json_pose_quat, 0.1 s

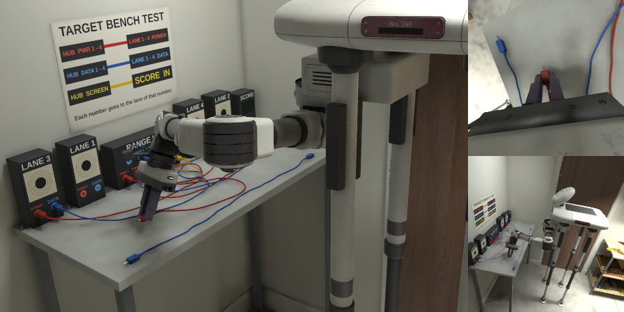R 567 296 898, 7 43 -90, 99 -17 0, 15. Base. Camera -333 999 1450, 61 -71 -35, -77 -63 -7
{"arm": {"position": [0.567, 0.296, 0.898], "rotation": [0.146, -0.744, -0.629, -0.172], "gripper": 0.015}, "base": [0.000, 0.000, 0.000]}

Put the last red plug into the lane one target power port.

{"arm": {"position": [0.590, 0.297, 0.920], "rotation": [0.130, -0.798, -0.558, -0.185], "gripper": 0.000}}
